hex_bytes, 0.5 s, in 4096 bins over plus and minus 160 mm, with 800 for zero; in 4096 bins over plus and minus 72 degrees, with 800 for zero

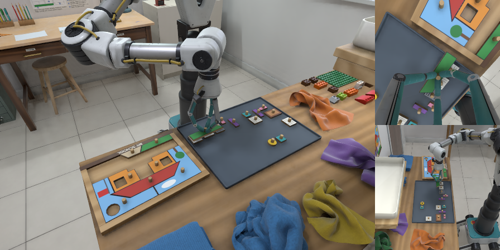R 59 498 581, 1 100 0, -57 0 82, 7, tips 0 -8 198, 9 6 199, -8 5 199. Base. Camera 1288, -1 64 77, 100 1 0

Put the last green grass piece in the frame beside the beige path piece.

DC29827F58008097F1FFF8007F4808800800800800800800800800800
